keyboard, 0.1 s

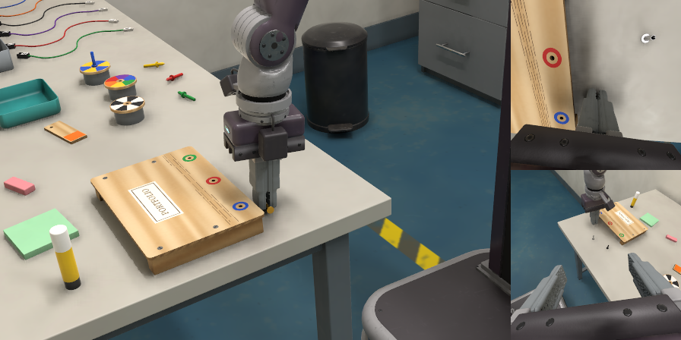R 10 327 1170, -14 58 -80, -97 -26 -1, 94. L -37 528 840, -8 100 -2, 95 8 31, 4. Camera 543, -5 50 86, 100 9 0

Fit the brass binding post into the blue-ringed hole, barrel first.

L> w1 q5
